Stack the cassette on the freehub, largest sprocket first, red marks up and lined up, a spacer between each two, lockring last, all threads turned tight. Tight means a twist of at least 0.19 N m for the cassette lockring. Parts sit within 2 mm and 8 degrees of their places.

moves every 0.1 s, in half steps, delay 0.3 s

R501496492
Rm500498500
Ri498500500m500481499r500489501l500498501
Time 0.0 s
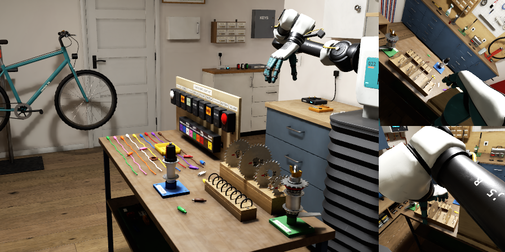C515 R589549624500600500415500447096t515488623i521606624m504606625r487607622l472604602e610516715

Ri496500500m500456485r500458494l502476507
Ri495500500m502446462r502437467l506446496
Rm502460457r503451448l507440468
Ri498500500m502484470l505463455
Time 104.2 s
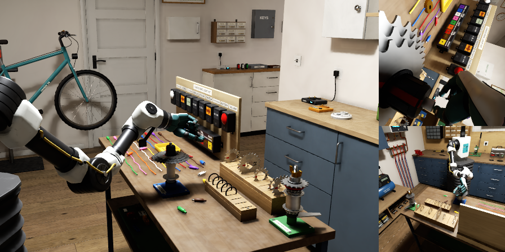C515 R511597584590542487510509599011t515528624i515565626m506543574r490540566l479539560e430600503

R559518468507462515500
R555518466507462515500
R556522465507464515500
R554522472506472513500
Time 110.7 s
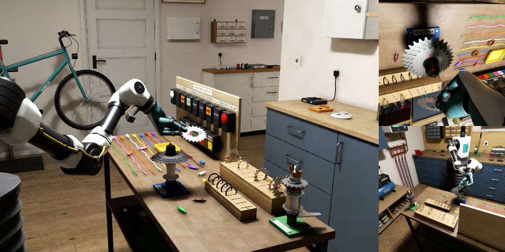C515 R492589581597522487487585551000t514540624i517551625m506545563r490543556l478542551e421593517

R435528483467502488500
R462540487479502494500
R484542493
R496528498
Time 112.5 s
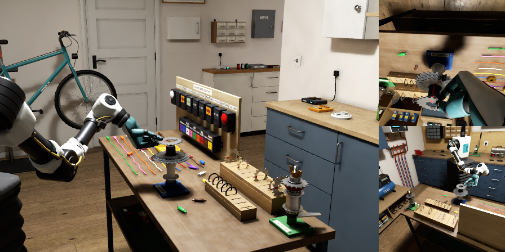C515 R473597577598504480500598521000t515540624i517551625m506545563r490543556l478542551e403598518

R499516498
R497516497
R497514497
R497512497
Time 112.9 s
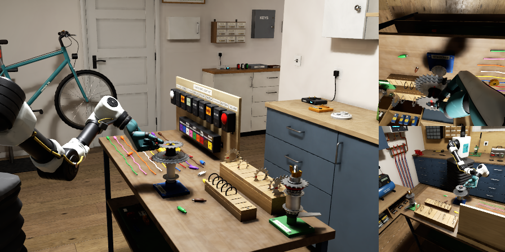C515 R474600577598506479498598518000t515540624i517551625m506545563r490543556l478542551e404597518

R497506500
hold
hold
hold
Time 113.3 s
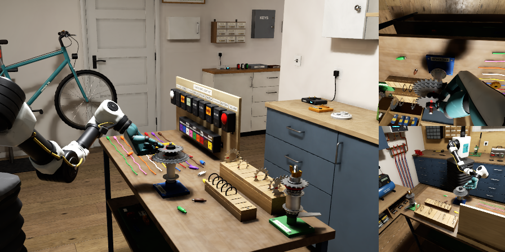C515 R474604577598506479498598518000t515540624i517551625m506545563r490543556l478542551e404598517

Rt504516494i503483493
Rt501506498i501494498
Rt500499500i500501500
Rt500497500i499503500
Rt500497500
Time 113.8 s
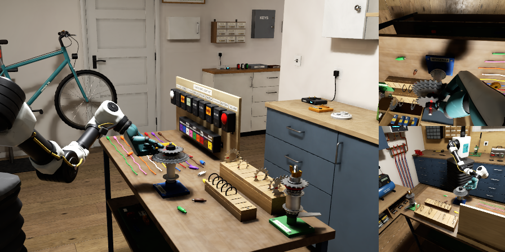C515 R474604577598506479498598518000t515540624i517551626m506545563r490543556l478542551e404598517

hold
hold
Rt500501500i499502500
hold
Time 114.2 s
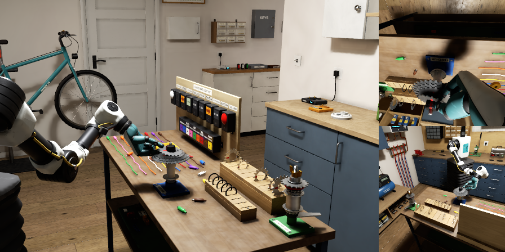C515 R474604577598506479498598519000t515537624i516554626m506545563r490543556l478542551e404598517

R490500500i500502500
R481504502
R474506503
R470504504t500495500i498510500m500499502r500499501l500499501
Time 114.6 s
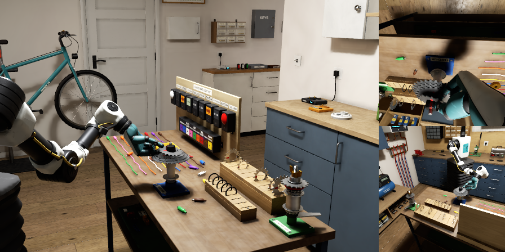C515 R474604577598506479498598519000t515537624i516554625m506545563r490543556l478542551e404598517

R463502512506502501500t500483500i498525499m500501504r500497503
R461500521513506503500t500477500i498534498m500500505r500498506l501498505
R474498531523510507500i499533497m500497505
R495496538530514509500i500524498m500498507r500500503
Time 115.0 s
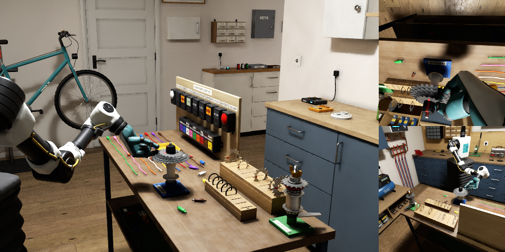C515 R469605578598506479498598519001t514535624i516556624m506545564r490542556l478541551e401598517

R511492540534518511500i501502501r500500502l500500502
R519492539536520512500i500490503m500501504r500500502
R522490534536520512500i500488503r500500502l500500502
R525490531534522511500i500492501r500500502
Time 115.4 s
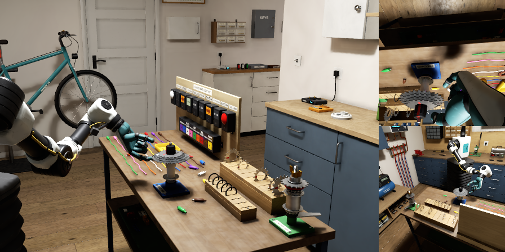C515 R465606584596513474496595532038t514515624i515592622m506543570r490540562l479539556e399595521

R527488527534522511500r500500502l500500502
R532488523533524512500i500499500r500500502
R535488518533524512500
R540486514530526512500
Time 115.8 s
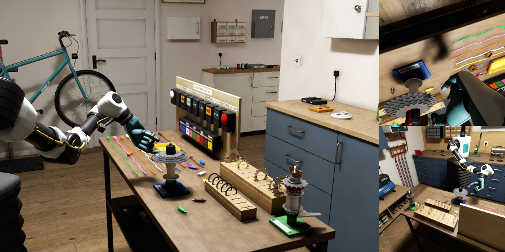C515 R470606591589529464496583556034t514513624i515581625m506544574r490540565l478539558e404587526

R543486509530526512500
R545484502530526512500
R547486495529528510500
R550486488529528510500
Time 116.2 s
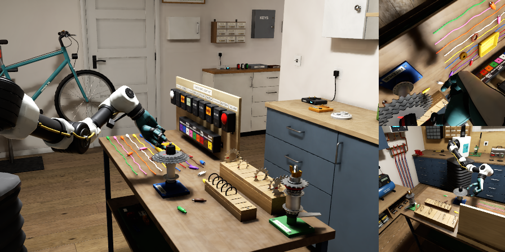C515 R478605595579545457501568573033t514514624i515581625m506544574r490540566l478539559e410580529

R553488480529530510500
R557490475528530509500
R556494468526530510500
R555494463526530510500
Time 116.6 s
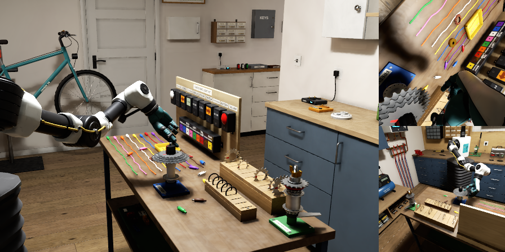C515 R486603594568557454510555583033t514514624i515581625m506544574r490540566l478539559e418575529

R553498457528530509500
R550500454528530509500
R547504450529530510500
R545504448529530510500
